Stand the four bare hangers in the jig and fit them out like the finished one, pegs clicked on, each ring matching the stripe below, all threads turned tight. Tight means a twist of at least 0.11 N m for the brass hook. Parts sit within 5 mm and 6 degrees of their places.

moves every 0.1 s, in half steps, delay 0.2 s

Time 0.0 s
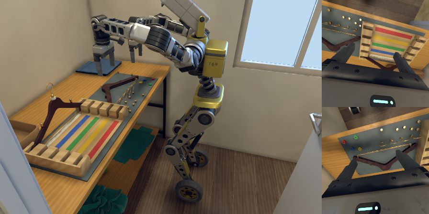C533 R463636587500600500470500404110e498595648 L435616502500600500470500405110e496567464

hold
B497500502
B488500508
B475500517
B463499525
L505498496 B453498532
B445498537
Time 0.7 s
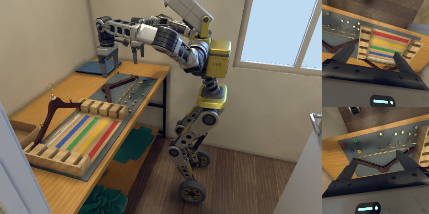C533 R473636578500600500476500403110e504595643 L450617491500600500476500403110e510567459

R501500498 B440498541
B437498544
B436497544
B437497543
B441498540
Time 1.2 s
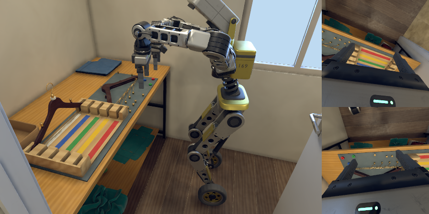C533 R505636556500600500492500400110e524595625 L496617467500600500492500400110e559567445

L500500500 B448498536
B456499530
B466499524
L496500502 B478500516
R496500502 B490500507
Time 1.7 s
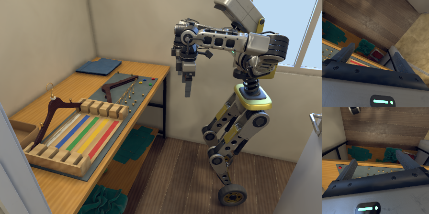C533 R529636544500600500503500400110e542595614 L530616455499600500503500400110e600567439

hold
hold
hold
R503500500
hold
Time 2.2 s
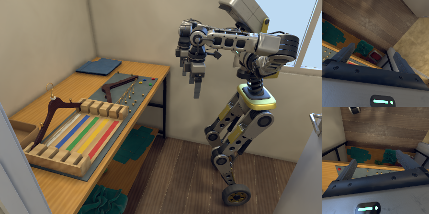C533 R531636544500600500504500400110e544595613 L533616454500600500504500400110e604567439

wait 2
R500502500 L500502500
R500508500e500508500 L500508500e500508500
R500516500e500516500 L500516500e500516500
R500522500e500522500 L500522500e500524500
R500528500e500528500 L500528500e500528500
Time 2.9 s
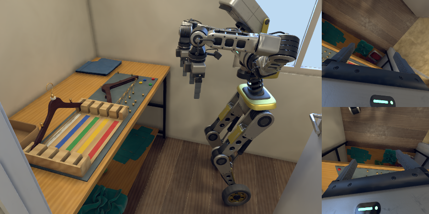C533 R531637544500600500504500400110e544596613 L533618454500600500504500400110e604569439

R500534500e500534500 L500534500e500534500
R500540500e500540500 L500540500e500538500
R500546500e500544500 L500546500e501542498
R500548500e499544502 L500550500e500544497
R500546500e500542500 L500546500e500542497
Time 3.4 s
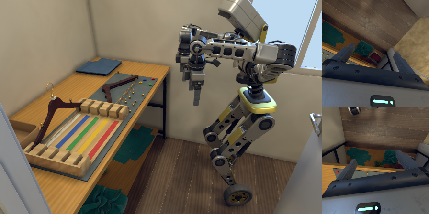C533 R531647544500600500504500400110e544606613 L533627454500600500504500400110e604578439

R500540500e500540500 L500540500e500540500
R500538500e500540500 L500536500e500540503
R500540500e500542500 L500540500e500542500
R500540500e500540500 L500540500e500540500
R500540500e500540500 L500540500e500540500
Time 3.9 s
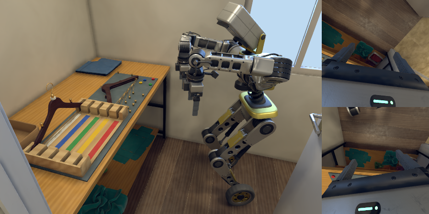C533 R531660544500600500504500400110e544618613 L533640454500600500504500400110e604590439

R500542500e500540500 L500540500e500540500
R500540500e500540500 L500540500e500540500
R500538500e500540500 L500540500e500540500
R500540500e500540500 L500542500e500540500
R500540500e500540500 L500540500e500540500
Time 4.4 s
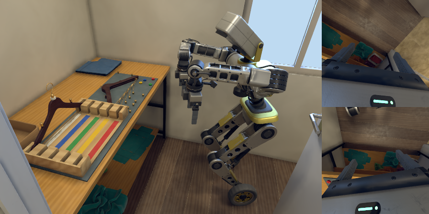C533 R531670544500600500504500400110e544629614 L533650454500600500504500400110e604601439

R500540500e500540500 L500538500e500540500
R500538500e500540500 L500538500e500540500
R500538500e500540500 L500540500e500540500
R500538500e500538500 L500540500e500540500
R500540500e500538500 L500538500e500538500
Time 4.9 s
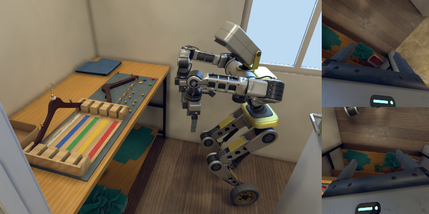C533 R531682544500600500504500400110e544640613 L533662454500600500504500400110e604612438

R500540500e500538500 L500538500e500538500
R500540500e500540500 L500538500e500538500
R500538500e500538500 L500538500e500538500
R500538500e500538500 L500538500e500538500
R500538500e500538500 L500538500e500538500
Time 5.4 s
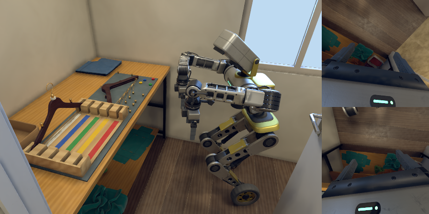C533 R531692544500600500504500400110e544650614 L533672454500600500504500400110e604622438

R500538500e500538500 L500538500e500538500
R500536500e500538500 L500538500e500538500
R500536500e500538500 L500536500e500538500
R500538500e500538500 L500538500e500538500
R500538500e500538500 L500538500e500538500
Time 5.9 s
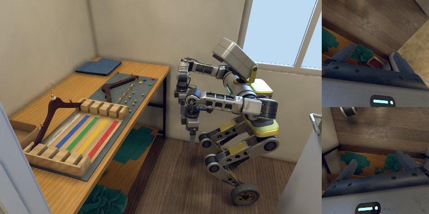C533 R531702544500600500504500400110e544661614 L533682454500600500504500400110e604633438

R500538500e500538500 L500538500e500538500
R500538500e500538500 L500538500e500538500
R500538500e500538500 L500538500e500538500
R500536500e500538500 L500538500e502538501
R500540500e500540500 L500540500e500540500
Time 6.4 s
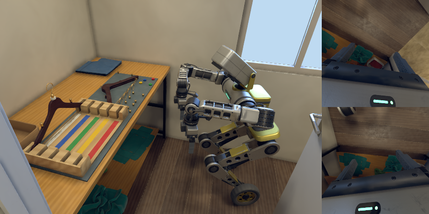C533 R531712544500600500504500400110e544671614 L533693454500600500504500400110e604643438

R500540500e500538500 L500538500e500540500
R500540500e500538500 L500538500e500540500
R500540500e500540500 L500540500e500540500
R500538500e500540500 L500540500e500540500
R500534500e501538498 L500534500e500538503
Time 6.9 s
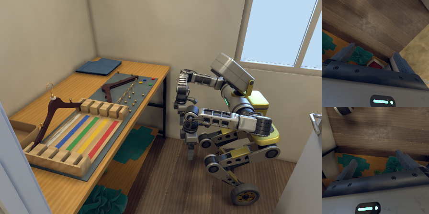C533 R531723544500600500504500400110e544682614 L533703454500600500504500400110e604654439

R500528500e501534498 L500528500e500536503
R500522500e501526498 L500520500e500526503
R500514500e500514500 L500514500e500516500
Re500506500 L500508500
hold
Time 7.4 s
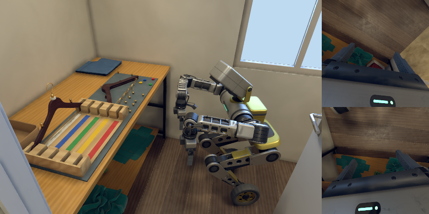C533 R531731544500600500504500400110e544690613 L533711454500600500504500400110e604662439

R500502500
hold
hold
R501504498498502499460 L502498501
R510520497493508490460 L511484508499500502500
R518538496484514478460 L523464520496502502500
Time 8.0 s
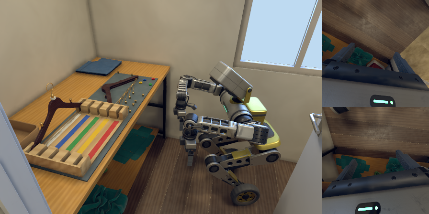C533 R531731543500600500504500400093e544690613 L533711454500600500504500400110e604662439

R530554493475522466470 L534444528488506503500
R540560487468530456500 L542432531481508506500
R543552482466536449500 L545424534478508509500
R542540481464540448500 L545424534476510509500
R536524479463540450500 L545424534474510508500
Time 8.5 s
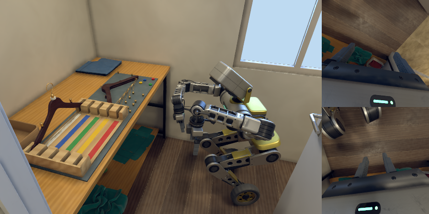C533 R540745541530592473477479405040e544707624 L543696461494599488499488401110e612656442

R527512478463540450500 L545424534477510508500
R517496478463542450500 L545424534477510508500
R506486479464542451500 L543426532480510507500
R493474482464542451500 L538438529486506505500
R482466487464544451500 L529456522493502502500
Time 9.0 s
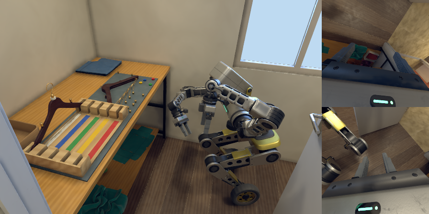C533 R546746535546555430432472433040e552728637 L555675470484593467492466406110e622647451

R469458494463544452500 L513476512
R457452500462544454500
R444450508463544452500
R434450518463544452500e540536523 L500502500
R424452528464546455500
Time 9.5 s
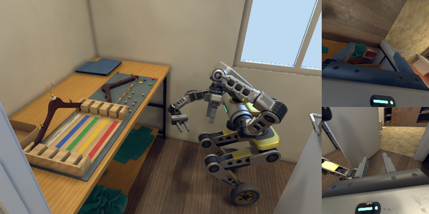C533 R536735534525508404403494475040e563742645 L559669473483592464491463408110e624644455

R417456537464546455500
R410462550465546454500
R404468561465546454500
R403476569466548455500
R404488578468548453500
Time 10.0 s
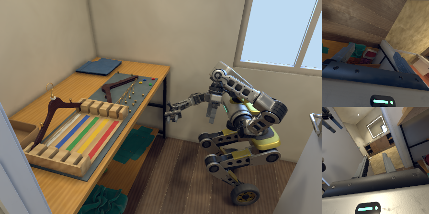C533 R513723546478474406407535512040e574751649 L559669473483592465491463408110e624644455

R405500586468548453500
R409512591469548452500
R415526596470548450500
R423540599473546450500
R434554601474546448500
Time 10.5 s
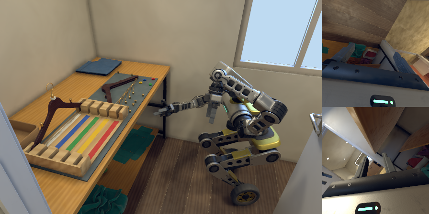C533 R488725570428472436443577530040e582757649 L559669473483592465491463408110e624644455

R445564599477546445500
R461576596478544443500
R474584591481542443500
R492594584483540440500e502492511
R509598574485536436500e500490510
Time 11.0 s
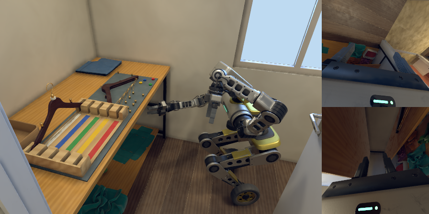C533 R475743597403507475502598522040e584756653 L559669473483592465491463408110e624644455

R527598563488532436500
R539590554491528438500
R542572537494522448500
R536548522496514462500
R520524510497506480500
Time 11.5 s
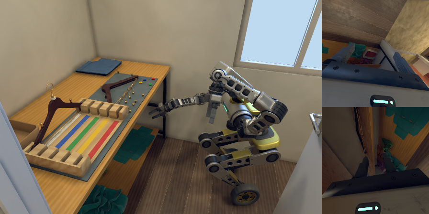C533 R483767612418557498557582503040e584753655 L559669473483592465491463408110e624644455

hold
hold
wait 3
R497500500
hold
hold
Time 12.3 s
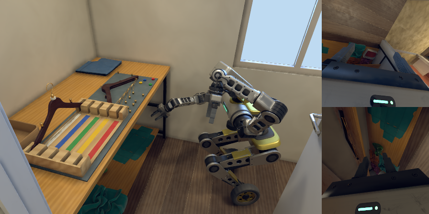C533 R485770614423564499564577500040e584753655 L559669473483592465491463408110e624644455

hold
B502500505
B507500519
R498500499 L501500498 B513500537
B518501550
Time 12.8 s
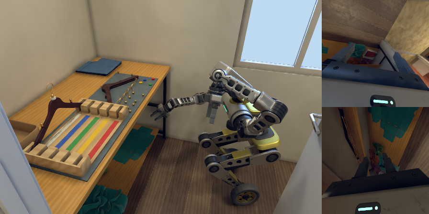C533 R482770610423564497564577502040e580753654 L560669471483592464494463407110e625644454

R500500497 B520501554
B518501549
B512500536
R500500503 B505500517
L499500502
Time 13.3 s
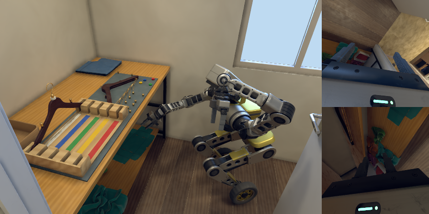C533 R465770582425564484562577513040e554753642 L566669459490592462510463408110e634644453

R500500503 B500500500
B501500503
B502500505
B502500506
B503500508
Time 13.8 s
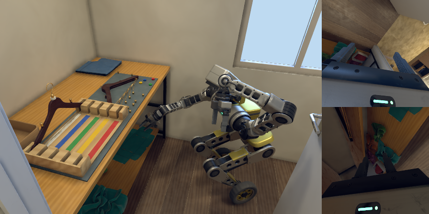C533 R464770580425564483562577514040e552753641 L567669458491592462511463408110e634644454

B504500510
B504500511
B504500512
B504500513
B505500514
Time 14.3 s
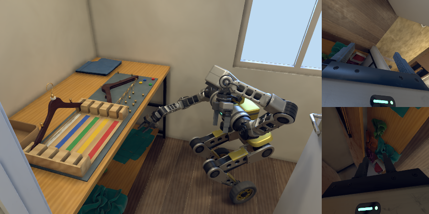C533 R462770573426564480562577516040e547753638 L569669455492592461515463408110e636644454

B505500515
B506500515
B506501516
B506501517
B506500517
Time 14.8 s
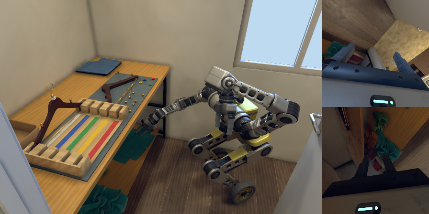C533 R458770563427564476561577520040e540753633 L571669452494592461520463409110e639644454

B506500517
B506500518
B506500518
B506500517
B506500517
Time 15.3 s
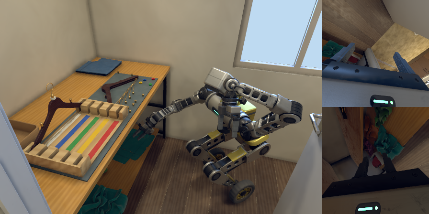C533 R454770550429564471559577524040e531753626 L575669447497592461526463411110e642644454

B506500517
B506500516
B505500515
B505500515
B505500514
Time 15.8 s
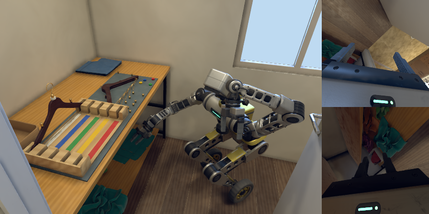C533 R452770540431564467558577527040e524753620 L578669444499592461531463413110e645644455

B505500513
B504500512
B504500511
B503500509
B503500508
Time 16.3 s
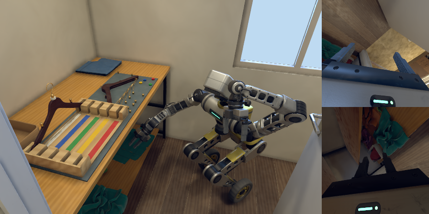C533 R450770531432564463556577530040e518753614 L581669441501592461536463414110e648644456

B502500507
B502500505
B501500503
hold
hold
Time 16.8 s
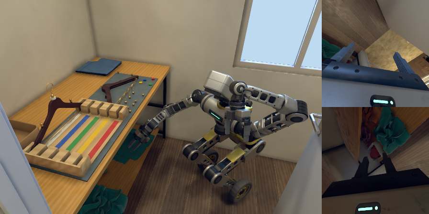C533 R449770527433564462555577531040e516753612 L583669440502592461538463415110e649644456

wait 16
B502500498
B510500492
B523500483
B537499473
R499502502 B549498464
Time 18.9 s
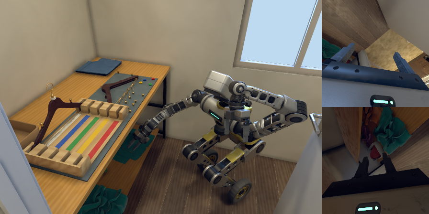C533 R445770529432564463556577530040e514753612 L577669439501592460535463414110e643644453

L497500500 B556498458
B560498454
B561497454
B559497456
B553498460
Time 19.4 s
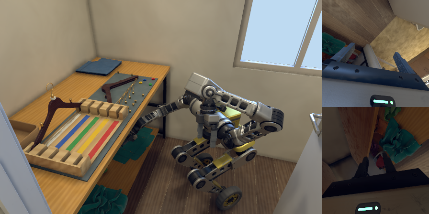C533 R421770539428564473560577522040e498753612 L538669432496592461523463410110e601644435

B544499466
B533499475
B519499485
R501498498 L503500500 B508500493
B506500488
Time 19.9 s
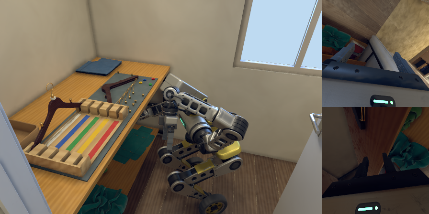C533 R400771552425564483562577514040e487753614 L502669430491592462511463408110e569644426

B513500473
R499502502 L497500500 B523499456
R500502503 L497500500 B531499444
R500502503 B535498436
L499500502 B535498434
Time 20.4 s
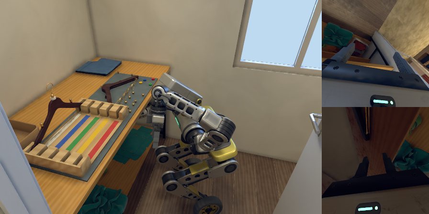C533 R396770566423564490563577508040e490753620 L485669434487592463502463407110e548644423

R499500502 L499500502 B533498437
B529499445
R500500500 B523499457
B515499473
R500500497 L501500498 B505500489
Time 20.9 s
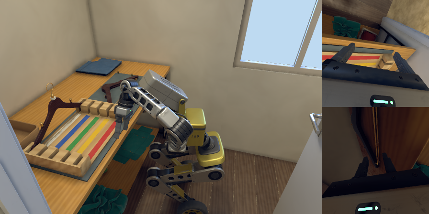C533 R392770599423564508563577493040e496753630 L449669450479592467481463409110e509644425

R498498496 L502500497
hold
hold
hold
R497500500500500500478
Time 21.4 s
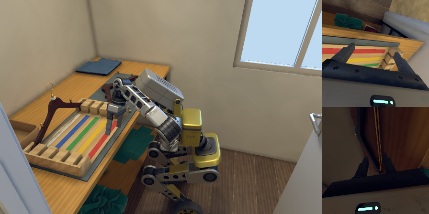C533 R392770603424564510563577491040e496753630 L445669453478592467478463410110e507644425

R484502508498502493500
R468506519498504483500
R459510524494508468500
R455512526491512456500
R456514525489512452500
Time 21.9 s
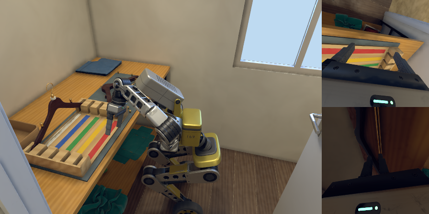C533 R387771606430570511569571488018e488750627 L445669453478592467478463410110e507644425

R462520521490512453500
R475534516491512456500
R490550510492510461500
R499558504495508474500
R500554503498504489500
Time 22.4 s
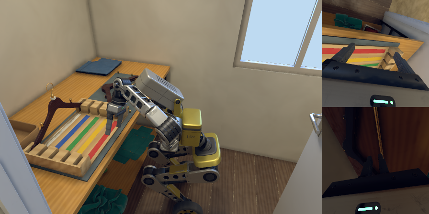C533 R378780612470595508591531473018e465738614 L445669453478592467478463410110e507644425

R500546503
R502540501
R502526501
R502512501500500500482
R500506500
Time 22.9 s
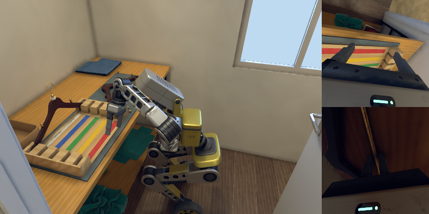C533 R378790612475597507592526471018e464739610 L445669453478592467478463410110e507644425

hold
hold
hold
R510504497
R528504493
R551504486
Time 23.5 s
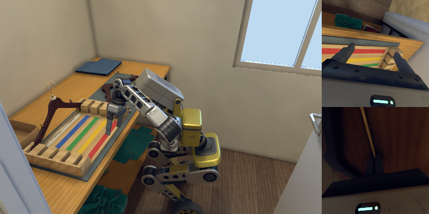C533 R378791612475597508592526472003e464740610 L445669453478592467478463410110e507644425

R571504479
R584504475
R588504476
R586504475
R588504473
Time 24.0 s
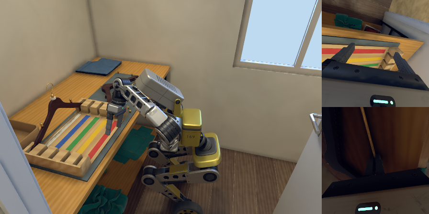C533 R394791607474596508592527472004e479750620 L445669453478592468478463410110e507644425

R588504473
R586504475500500497500
R586504475
R585502477
R573502480
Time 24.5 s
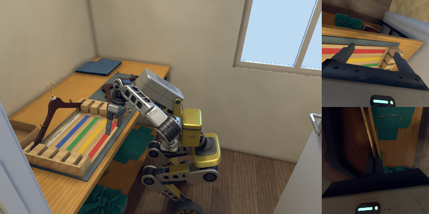C533 R419791599474596508592527471004e495754628 L445669453478592467478463410110e507644425

R552502484500500500500
R530502490
R511500496500500500514
hold
hold
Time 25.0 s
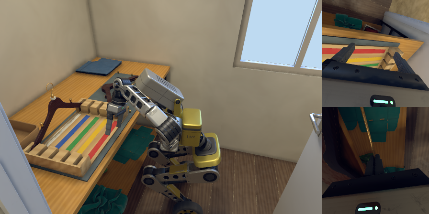C533 R431791595474596508592527471004e503755631 L445669453478592467478463410110e507644425

R503488500
R507470498500500500540
R500446500500500500540
R488428503500500500540
R458442513500500497536e449468504
